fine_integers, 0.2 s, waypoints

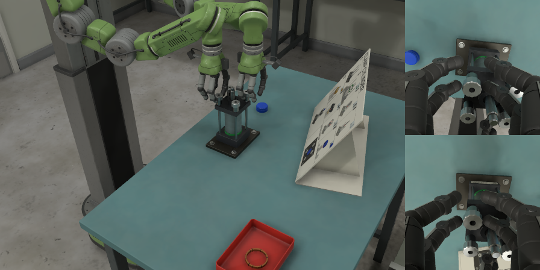R 523 -30 190, 0 0 -100, -8 100 0, 22, tips 19 -20 146, 18 18 146, -18 22 146, -18 -22 146. L 623 36 190, 0 0 -100, 8 -100 0, 24, tips 18 21 146, 18 -19 146, -18 -22 146, -18 22 146. Base. Camera 1224 -984 935, -49 62 -61, 81 59 -5
52290,-3012,19047,-1249,31368,19,2235,1887,-2042,14618,1842,1792,14564,-1842,2166,14644,-1842,-2190,14644,62284,3621,19015,-31371,-1247,7,2427,1845,2141,14595,1842,-1886,14596,-1842,-2224,14621,-1842,2205,14636,0,0,0

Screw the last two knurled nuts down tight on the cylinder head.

52507,-3817,18949,-8804,30148,35,3348,1885,-2468,14637,1842,2521,14602,-1842,2716,14654,-1842,-2590,14644,61994,4417,18912,-30134,-8799,33,3404,1844,2536,14620,1842,-2473,14674,-1842,-2521,14638,-1842,2675,14635,-4,-2,0
